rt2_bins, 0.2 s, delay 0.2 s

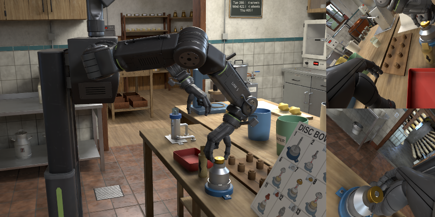R 452 -276 118, 1 1 -100, -98 -19 -1, 37, tips 13 14 105, 20 64 105, 5 64 105, -9 34 55, -18 33 49. L 445 26 202, 0 0 -100, -87 50 0, 60, tips 13 -3 104, 20 -76 105, 6 -75 105, -9 -34 55, -18 -32 50. Base. Camera 157 -1349 546, 10 97 -23, 99 -11 -2

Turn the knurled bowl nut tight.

0 128 128 128 128 128 128 140 128 128 128 128 128 128 128 128 128 128 128 128 128 128 128 128 128 128 128 128 128 64 128 128 128 128 128 128 128 128 128 128 128 128 128 128 128 128 128 128
